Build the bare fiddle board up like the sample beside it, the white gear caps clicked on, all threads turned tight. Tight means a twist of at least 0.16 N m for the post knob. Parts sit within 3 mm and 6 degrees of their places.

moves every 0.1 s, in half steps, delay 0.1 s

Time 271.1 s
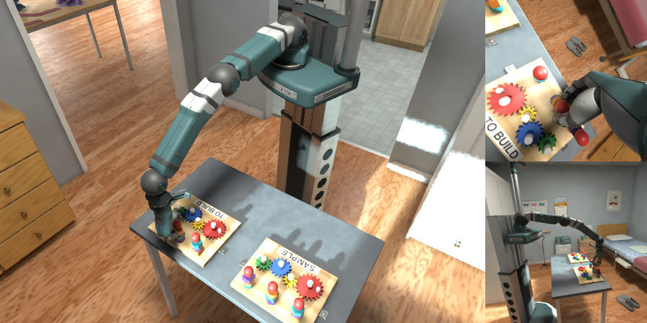C542 R444730422513580559483560422035t515522625i521572625m504572625e487624474

R513500506500378500500
R511498509500378500500
R508498512500380500500
R505500513500380500500
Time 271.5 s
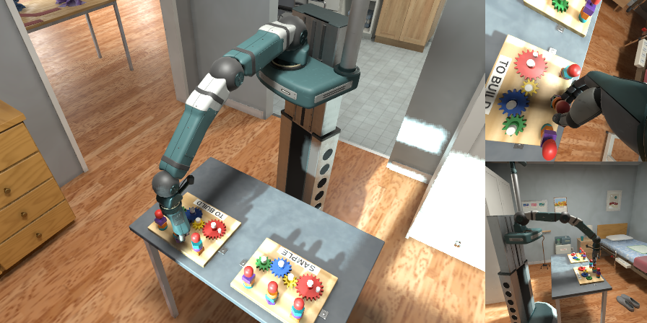C542 R445730423462580547549560437035t515522625i521572625m504572625e489617471

R503500514501378498500
R502502516503378499500m500501500
R496498514500378500500
R494498515500378500500
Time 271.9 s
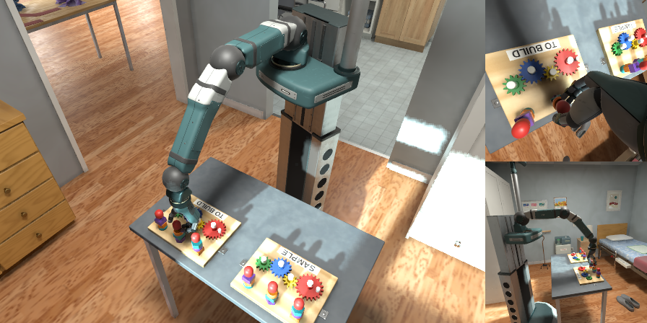C542 R445730424440580502580560498035t515522625i521572625m504572625e490608471

R493500512500386500500
R495500507501428498500
R497500501500472500500
hold
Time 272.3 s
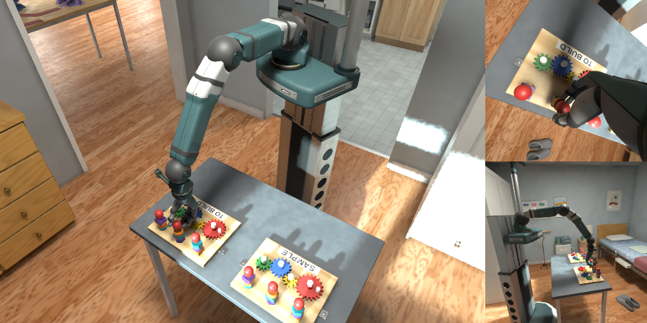C542 R444730425455580461560560552035t515522625i521572625m504572625e488603473

R500500500500500500500
Rt500506500i500495500m500495500
R500500500500502500500
R500502500500506500500t500506500i500495500m500495500
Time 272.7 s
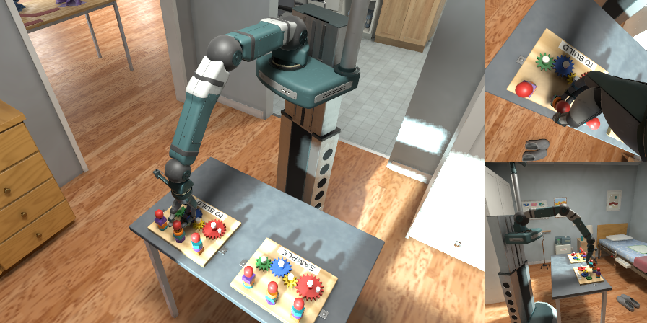C542 R444730425455580460559560554030t515524625i521569625m504570625e488603473

R503502499500514500500t500500499i500495500m500495500
R503502499500526500500t500504499i500499500m500499500
R504500495500546500500t501509498i500497499m500499499
R503500493500568500500t501514497i500496498m500498498
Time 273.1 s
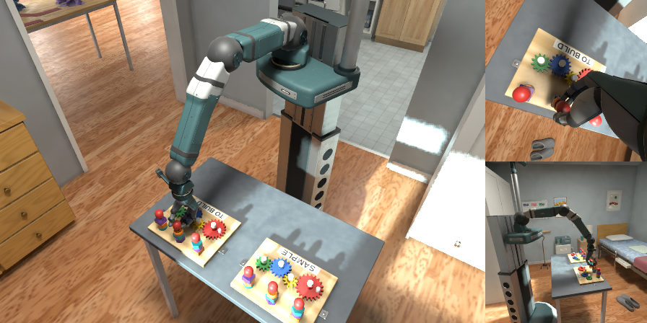C542 R444730425450580466566560545027t515524625i521566626m504567626e489604473

R505500489500592500500t501512498i500496499
R505500489500610500500t501508498i500497499
R504500486500618500500
R500500485500618500500t501508498i499496499
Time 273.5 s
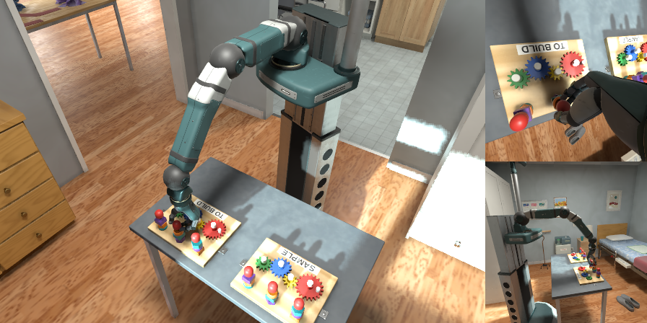C542 R445730424440580506580560493025t515527624i521566625m504568625e490608471

R497500486500618500500
R495500487499618502500
R492500488499620502500
R489500491499620502500t501509498
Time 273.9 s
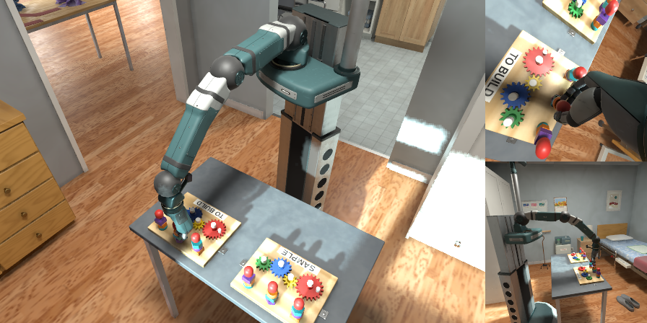C542 R445730423465580549547560435026t515526624i521566625m504567625e489617471

R485500494499618502500t501510498i500496499
R485500495499618502500t501511498i500495499
R486498498499618502500t501512497
R484500502500618500500
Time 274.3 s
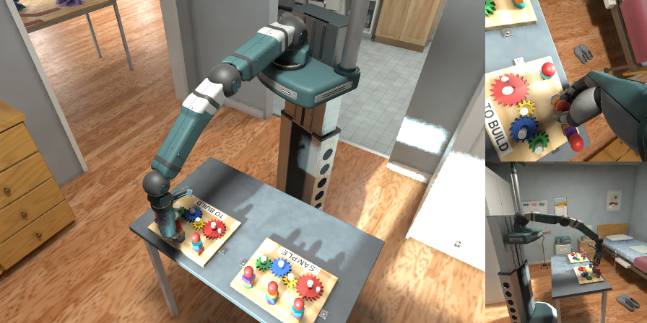C542 R444730423514580559481560422025t515526625i521566625m504567625e487624473

R485500504500618500500
R486500507499618502500m501496499
R489500510499618502500
R491498511500618500500
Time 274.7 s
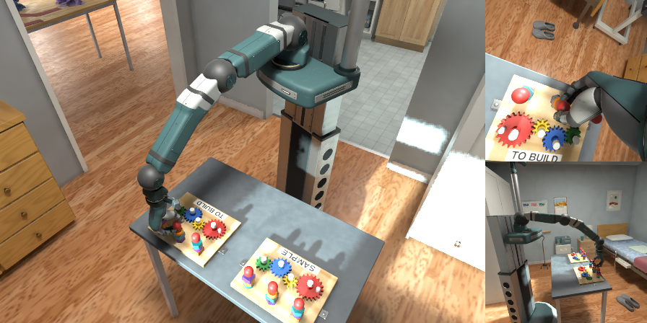C542 R443730422553580528429560463025t515526624i521566625m504567625e484622476

R494498513500618500500
R496500514500620500500
R500500515500620500500
R503498514500618500500
